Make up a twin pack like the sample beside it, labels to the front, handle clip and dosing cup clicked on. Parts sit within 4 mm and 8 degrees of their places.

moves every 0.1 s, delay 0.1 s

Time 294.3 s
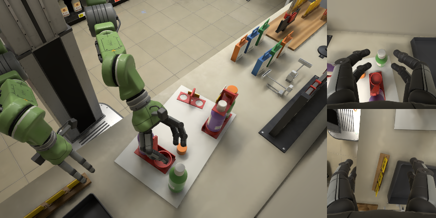C556 R432669317508600502583494445126t518426647i518574647m482574647r482426647e382630375 L509645315552569449430500429052t518534646i518466646m482467646r482533646e452615419

L507505495499498500500
Lr500501500e503505495
L500500502
hold
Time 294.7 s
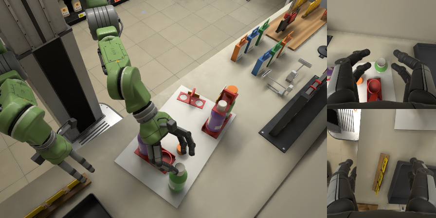C556 R431668317508600502583494445126t518426647i518574647m482574647r482426647e382629375 L513647311554568451433500426052t518534646i518466646m482466647r482533646e454614414

L500500501t500497500i500502500m500503500r500498500
L502506500t500496499i500506499m500506499r500494499
L504512498t500484497i500522495m500523494r500478495
L505517497t500498500i500503500m500503500r500497500
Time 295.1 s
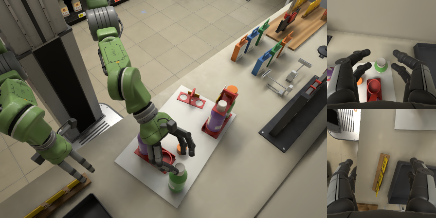C556 R431669317508600502583494445126t518426647i518574647m482574647r482426647e382629375 L514649310554568451433500426048t518532646i518468646m482469647r482532646e454614414

L505518497t500502501i500496501m500495501r500504501
L505516497t500507502i500490503r500510503
L504512498
L502506500
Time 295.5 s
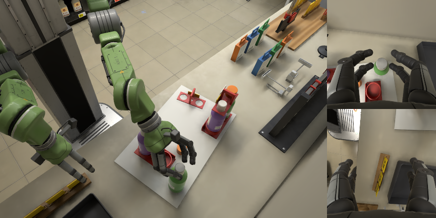C556 R432669317508600502583494445126t518426647i518574647m482574647r482426647e382629375 L516656308554568451433500426042t518530646i518471646m482471646r482529646e456616412

Li500499500
hold
hold
hold
Lm500510500r500491500
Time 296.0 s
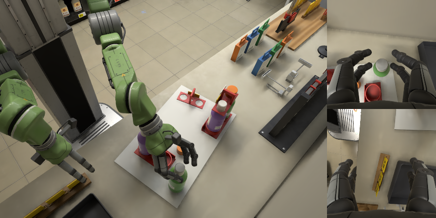C556 R431668317508600502583494445126t518426647i518574647m482574647r482426647e382629375 L517658308554568451433500426045t518531647i518469647m482469646r482530647e456616411

Lm500517499r500482498
Lm500523493r500477493
Lm500523491r500477491
Lm500523491r500477491
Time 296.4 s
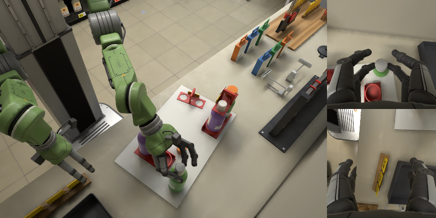C556 R432669317508600502583494445126t518426647i518574647m482574647r482426647e382629375 L517658308554568451433500426046t518531647i518469647m482480646r482520646e456616411

Lm500522491r500477491
hold
Lm500522490
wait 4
L499498502
hold
hold
hold
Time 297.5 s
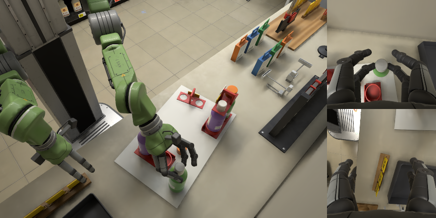C556 R432669317508600502583494445126t518426647i518574647m482574647r482426647e382629375 L517658308554568451433500426046t518531647i518469647m482480645r482520646e456616412

L499489503500503499500
L499479506500507499500
L496473513500509500500
L492473521500511501500
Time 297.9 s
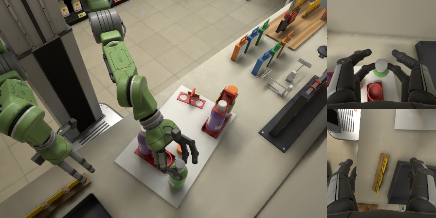C556 R432669317508600502583494445126t518426647i518574647m482574647r482426647e382629375 L516653309551568447428500431046t518531647i518469647m482480645r482520646e456616413

L488481529500513501500
Re501499499 L483490534500513500500e492515534
L482498534500512500500
L482503529500510500500
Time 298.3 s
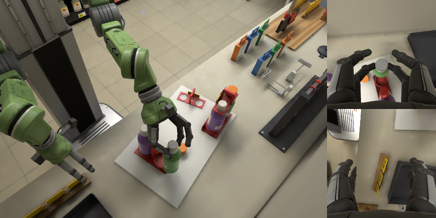C556 R432669318508600502583494445126t518426647i518574647m482574647r482426647e382629375 L510646321541568439417500445046t518531647i518469647m482480645r482520646e454620426

L487504520500507500500
L492504512500505500500
L496502506
hold
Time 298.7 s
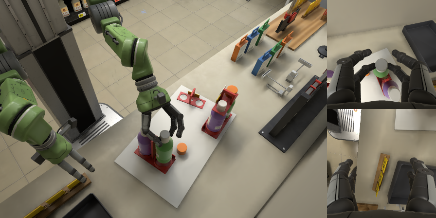C556 R432668318508600502583494445126t518426647i518574647m482574647r482426647e382629375 L505648329535568435411500454046t518531647i518469647m482480645r482520646e450624436

hold
hold
hold
hold
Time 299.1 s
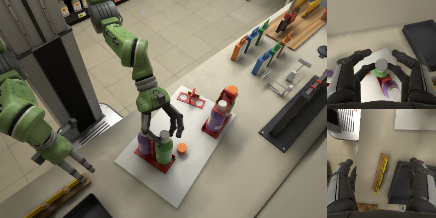C556 R432669317508600502583494445126t518426647i518574647m482574647r482426647e382629375 L505649329534568435411500453046t518531647i518469647m482480645r482520646e450624437

hold
L500500501
hold
hold
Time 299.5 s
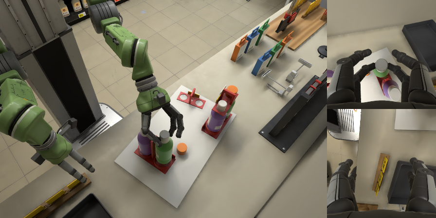C556 R432669317508600502583494445126t518426647i518574647m482574647r482426647e382629375 L505649329534568435411500453046t518531647i518469647m482480645r482520646e450624437

hold
L498499502
L498501501
L498502501
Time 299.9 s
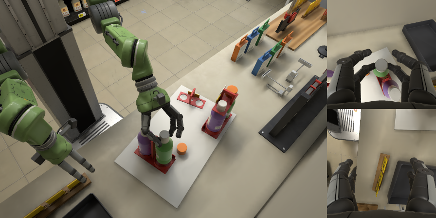C556 R432669317508600502583494445126t518426647i518574647m482574647r482426647e382629375 L505649329534568435411500453046t518531647i518469647m482480645r482520646e450624437

L498503501
L498503500
L498504500
L498506501500499500500
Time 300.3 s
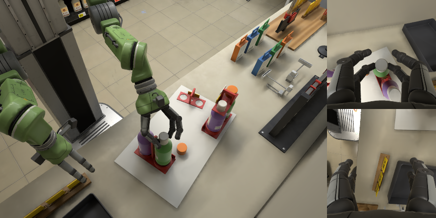C556 R432669317508600502583494445126t518426647i518574647m482574647r482426647e382629375 L504651328535568435412500453046t518531647i518469647m482480645r482520646e450625437

L499508502
L500509502
L500509502
L500507502
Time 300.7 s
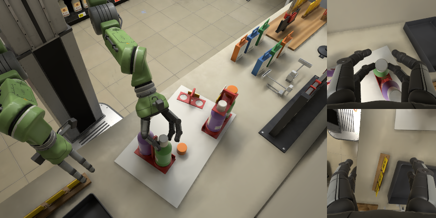C556 R432668317508600502583494445126t518426647i518574647m482574647r482426647e382629375 L504655328535568435412500453046t518531647i518469647m482480645r482520646e449626437

L500505502
hold
hold
Lm500517493r500482494
L499499501m500506498r500494498
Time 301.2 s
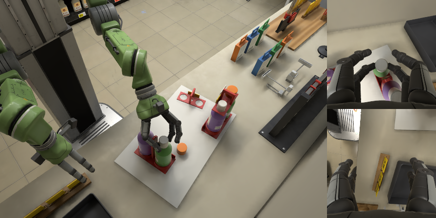C556 R432668317508600502583494445126t518426647i518574647m482574647r482426647e382629375 L505657328535568435412500453046t518531647i518469647m482480645r482520646e449627438

Lm500499500r500501500
L499497501500501500500t500502500i500498500m500499500r500501500
L499490503500502500500t500503500i500497500m500499500r500502500
L499483508500504500500t500504500i500496500m500498500r500502500
L502477520500508500500t500505500i500495500m500493500r500506500
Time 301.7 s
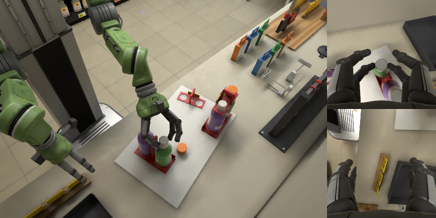C556 R432669317508600502583494445126t518426647i518574647m482574647r482426647e382629375 L504655329534568435411500455049t518533647i518467647m482478645r482523646e449626438

L507476533501511501500t500502500i500497500m500489501r500511500
L513484544501514501500t500499500i500501500
L518496550500515500500i500501500
L521506551500515500500t500499500m500497500
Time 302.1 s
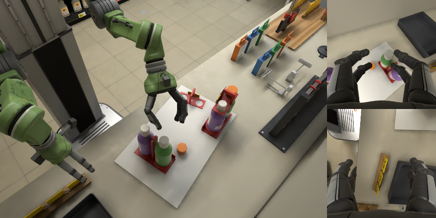C556 R431668318508600502583494445126t518426647i518574647m482574647r482426647e382629375 L508647344521568430404500471054t518535647i518465647m482468646r482532646e450625445

L521511550501515500500
L522515549501515500500
L522518548501515501500
L522519547501515501500
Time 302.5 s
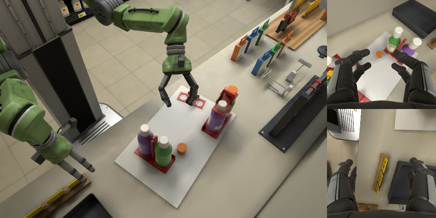C556 R432668318508600502583494445126t518426647i518574647m482574647r482426647e382629375 L517652365505569427400500493053t518534647i518465647m482466646r482534646e451626453

L522520547501515500500
L522522547502515500500
L522522546502515500500
L522522544502515500500
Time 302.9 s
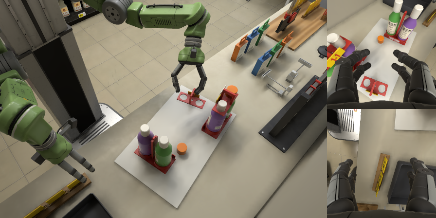C556 R432668318508600502583494445126t518426647i518574647m482574647r482426647e382629375 L527661385488570429401500516053t518534647i518465647m482466646r482534646e460625455

L522523543503515499500
L521524540503514499500
L518525535503512499500
L512522524502508499500
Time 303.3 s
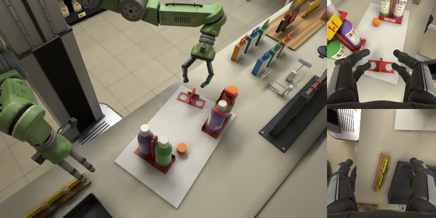C556 R432668318508600502583494445126t518426647i518574647m482574647r482426647e382629375 L536672403474571435407500538053t518534647i518465647m482466646r482534646e475623457

L505517513502505499500
L501509504
L499502501
hold
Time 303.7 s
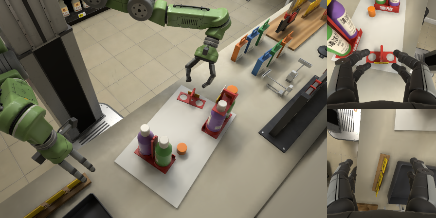C556 R432668318508600502583494445126t518426647i518574647m482574647r482426647e382629375 L539679408470573438410500544053t518534647i518465647m482466646r482534646e482623458

hold
L499499500500500500500
hold
L499503498t500494500i500506500m500505500r500495500
L497508495t500488500i500511500m500511500r500489500
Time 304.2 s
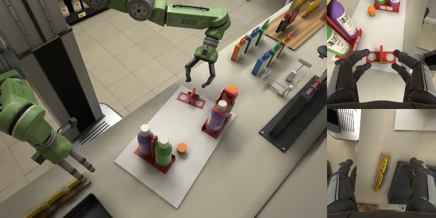C556 R432668318508600502583494445126t518426647i518574647m482574647r482426647e382629375 L539679408470573438410500544053t518534647i518465647m482466646r482534646e482623458

L495513492t500488500i500512500m500512500r500488500
L494516491t500489500i500512500m500512500r500488500
L495516493t500494500i500505500m500505500r500495500
L496514495i500505500m500504500r500496500
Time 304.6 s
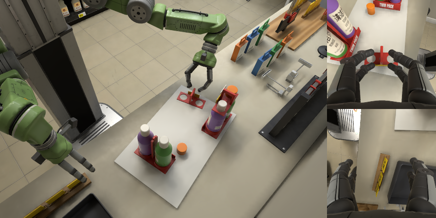C556 R432668318508600502583494445126t518426647i518574647m482574647r482426647e382629375 L538684405470573439410499544029t518522647i518477647m482478646r482522646e482625457

L497510497t500493497i500510496m500509497r500491497
Lt500499500i500502500m500502500r500498500
hold
L499499500i500497502
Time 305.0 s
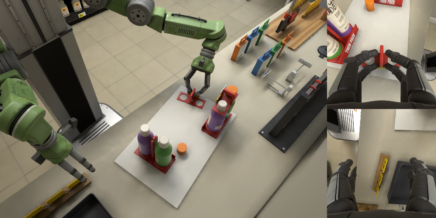C556 R432668318508600502583494445126t518426647i518574647m482574647r482426647e382629375 L537689403470573438410500544014t518515645i518485645m482485645r482515645e481627456

hold
Lt500495500i500505500m500504500r500496500
L499500500
Lt500494500i500505500m500504500r500496500
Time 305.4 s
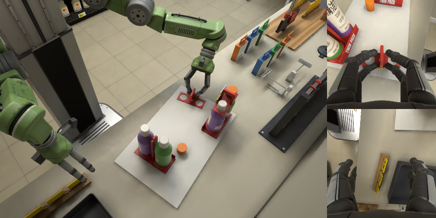C556 R432668318508600502583494445126t518426647i518574647m482574647r482426647e382629375 L537689403470573438410500544015t518515647i518484647m482484646r482516646e481627456

L499500500t500495500i500505500m500504500r500496500
Lt500495500i500505500m500504500r500496500
Lt500494500i500505500m500504500r500496500
L498494500t500500499i500500499m500504500r500496500
